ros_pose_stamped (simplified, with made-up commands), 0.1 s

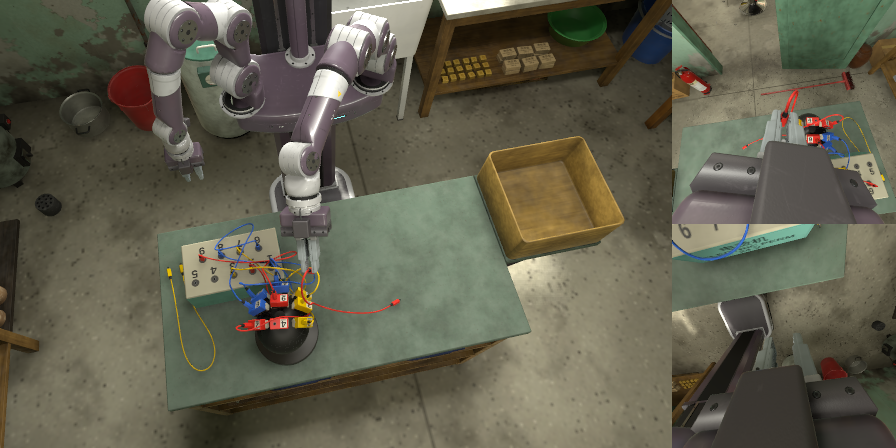R 209 -370 251, 0 0 -100, 0 -100 0, 26. L 641 -99 509, 71 -8 -69, -28 -95 -18, 11. Base. Camera 969 -120 1446, -40 9 -91, 21 98 1
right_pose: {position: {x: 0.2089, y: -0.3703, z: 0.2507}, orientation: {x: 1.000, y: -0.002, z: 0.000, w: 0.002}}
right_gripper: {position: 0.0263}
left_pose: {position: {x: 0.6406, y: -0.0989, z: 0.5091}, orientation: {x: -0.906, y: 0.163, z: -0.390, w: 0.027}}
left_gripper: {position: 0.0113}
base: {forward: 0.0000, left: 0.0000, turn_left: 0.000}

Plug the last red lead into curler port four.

right_pose: {position: {x: 0.2089, y: -0.3702, z: 0.2507}, orientation: {x: 1.000, y: -0.002, z: 0.000, w: 0.002}}
left_pose: {position: {x: 0.6595, y: -0.1423, z: 0.4598}, orientation: {x: -0.907, y: 0.144, z: -0.396, w: -0.007}}
left_gripper: {position: 0.0003}
